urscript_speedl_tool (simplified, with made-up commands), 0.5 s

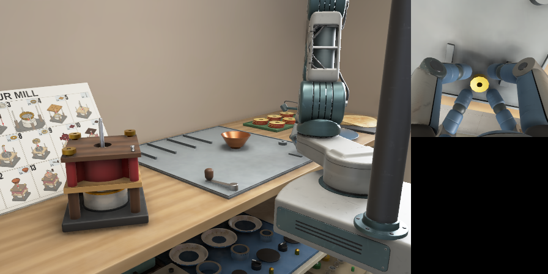R 358 369 1240, 0 100 0, 97 0 25, 38, tips 0 -29 158, 29 0 158, 0 28 158, -29 0 158. Base. Camera 397, 0 26 97, 100 0 0

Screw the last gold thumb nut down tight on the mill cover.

speedl(in_tool([0.000, -0.001, 0.004, 0.00, 0.00, 0.00]), a=5)
rq_move(214)
set_thumb([0.000, 0.013, 0.000])
set_index([-0.012, 0.000, 0.000])
set_middle([0.000, -0.012, 0.000])
set_ring([0.013, 0.000, 0.000])
set_base([0.000, 0.000, 0.000])
